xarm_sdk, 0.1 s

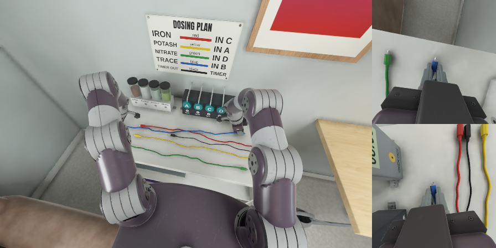R 533 -195 27, 4 -43 -90, -100 -9 0, 13. L 450 502 25, -1 36 -93, 100 0 -1, 14. Base. Camera 17 17 752, 57 12 -81, 20 -98 0
right.set_servo_cartesian([533.3, -195.0, 26.6, -179.9, -25.3, -85.0])
right.set_gripper_position(120)
left.set_servo_cartesian([450.1, 502.1, 25.0, -179.7, -21.1, 89.9])
left.set_gripper_position(123)
base.move(0.0, 0.0, 0.0)

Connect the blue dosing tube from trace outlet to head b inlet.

right.set_servo_cartesian([534.2, -182.3, 57.5, -180.0, -25.4, -78.4])
right.set_gripper_position(0)
left.set_servo_cartesian([456.0, 490.3, 55.7, -179.5, -20.7, 82.8])
left.set_gripper_position(4)
base.move(0.0, 0.1, 0.0)
